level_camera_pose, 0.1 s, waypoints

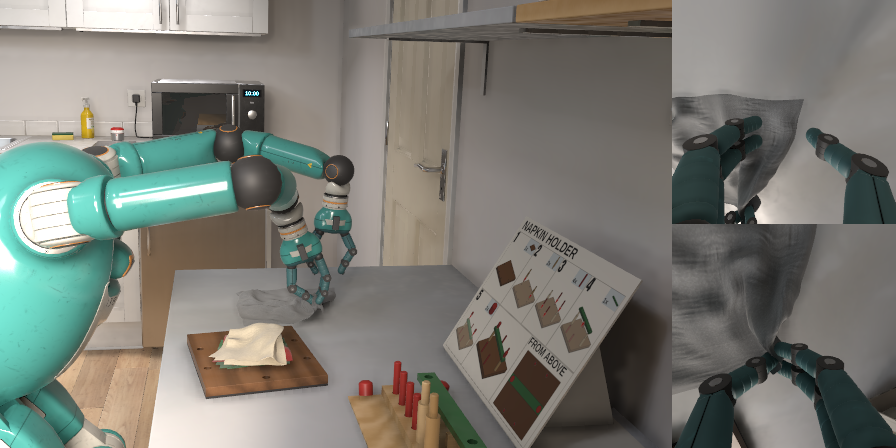R -25 513 1565, 35 94 6, 92 -35 17, 0, tips 0 -15 144, 12 -2 145, -12 -2 146. L -5 497 1743, -8 100 -1, 98 8 19, 48, tips 0 33 146, 12 -32 147, -12 -32 147. Base. Camera 559, 1 22 98, 100 -3 0
R494628641535594506592465517000t500500500i500500500m500500500 L499624686492600499598508519048t500500500i500500500m500500500 B500500500

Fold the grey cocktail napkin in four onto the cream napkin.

R492631641540591507590460517000t500511496i500491496m500492495 L495616685499600501598501519049t500501500m500499500
